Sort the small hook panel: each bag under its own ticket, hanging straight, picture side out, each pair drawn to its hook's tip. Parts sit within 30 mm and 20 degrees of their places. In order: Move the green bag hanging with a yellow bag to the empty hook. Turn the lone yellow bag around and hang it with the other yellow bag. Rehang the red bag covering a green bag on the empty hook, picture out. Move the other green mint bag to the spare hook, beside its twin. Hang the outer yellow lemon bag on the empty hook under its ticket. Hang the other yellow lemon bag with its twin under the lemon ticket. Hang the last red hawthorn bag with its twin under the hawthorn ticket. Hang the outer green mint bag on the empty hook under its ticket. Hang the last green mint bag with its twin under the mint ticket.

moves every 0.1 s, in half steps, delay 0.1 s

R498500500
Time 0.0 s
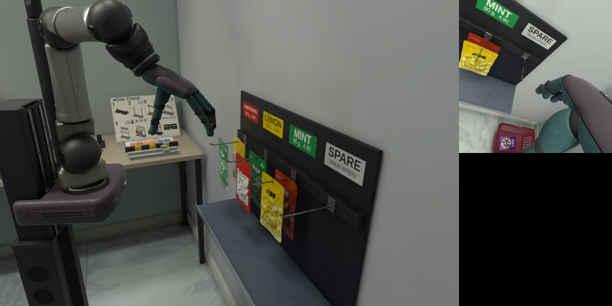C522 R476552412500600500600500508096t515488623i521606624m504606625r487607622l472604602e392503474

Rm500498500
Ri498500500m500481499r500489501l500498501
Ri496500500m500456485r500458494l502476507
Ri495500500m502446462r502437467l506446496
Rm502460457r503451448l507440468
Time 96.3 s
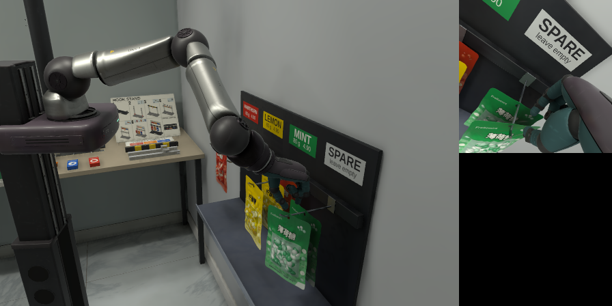C522 R536596415522597507592477532008t515531624i516563625m506544574r490540566l479539560e474515475

R448496633506496486500e484462596
R446498635504498490500e478464600
R448500629504500492500e473464594
R454500613504500492500e473470582
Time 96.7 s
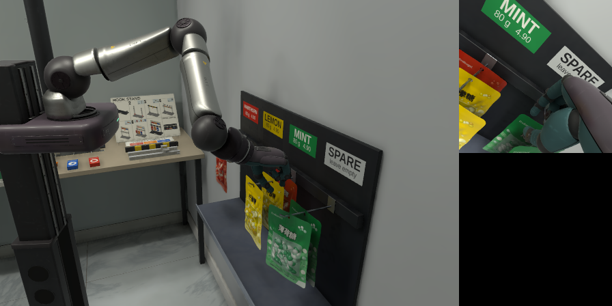C522 R529595435531594511588467534008t515531624i516563625m506544574r490540566l479539560e472509488

R461500597504500494500
R471502570
R481500548502500498500
R486500526
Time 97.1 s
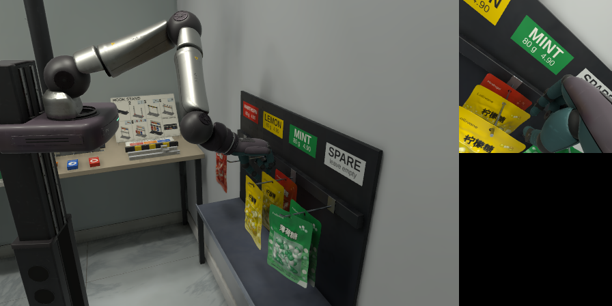C522 R523595453535593513587463533008t515531624i516563625m506544574r490540566l479539560e467503502

hold
hold
hold
hold
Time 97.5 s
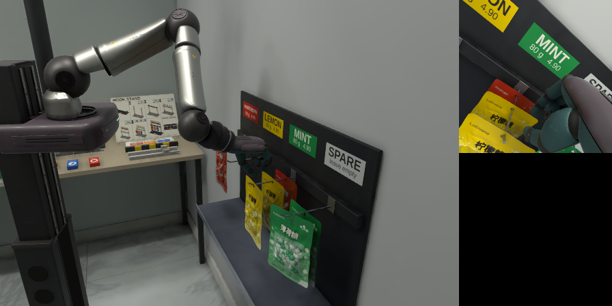C522 R521595455535593513587463533008t515531624i516563625m506544574r490540566l479539560e467503503

hold
hold
R500498496
hold
hold
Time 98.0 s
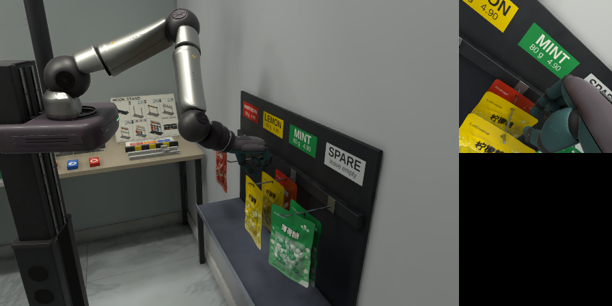C522 R522595455535593513587463533008t515531624i516563625m506544574r490540566l479539560e467503502

R498500498
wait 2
R498502498500500502500
R496506498498500506500
R496510498496502514500
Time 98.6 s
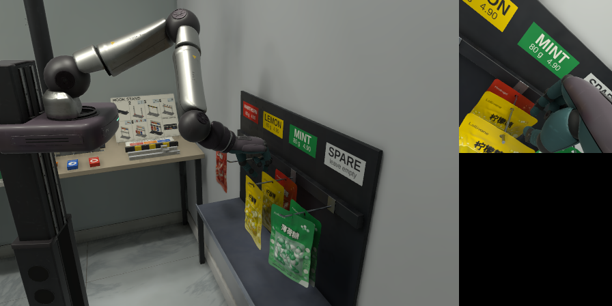C522 R522595455535593513587463533008t515531624i516563625m506544574r490540566l479539560e467503502

R496516498492504520500
R496522500490504528500
R494528498489504534500e492510530
R494532496489506536500
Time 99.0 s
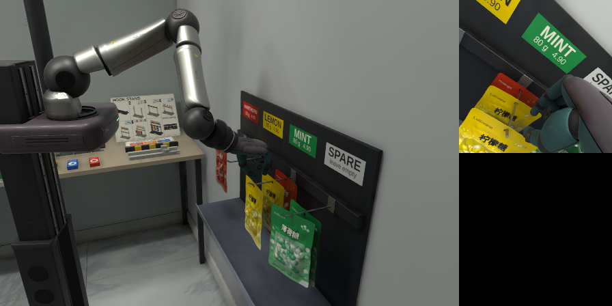C522 R521599455524597509591475533008t515531624i516563625m506544574r490540566l479539560e466503506

R494536496489506534500
R498544498488504528500
R498552498490502520500
R500550500494500514500
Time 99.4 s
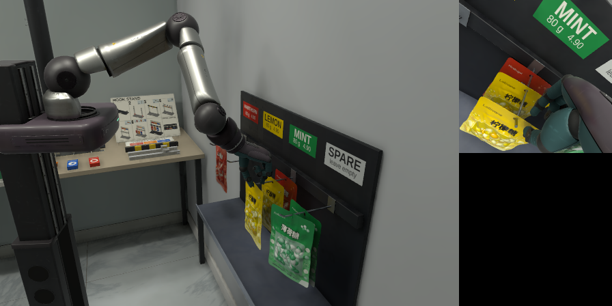C522 R520604454507600503595492531008t515531624i516563625m506544574r490540566l479539560e465506508

R498542500
R498524498498500504500
hold
hold
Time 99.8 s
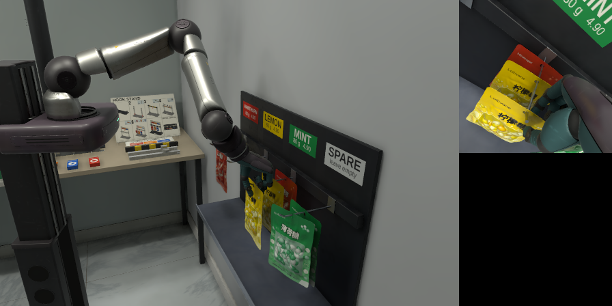C522 R520611454501600500595499531008t515531624i516563625m506544574r490540566l479539560e467510509

Rt500505500i500495500
hold
Rt500505500i500495500
Rt500504500i500495500
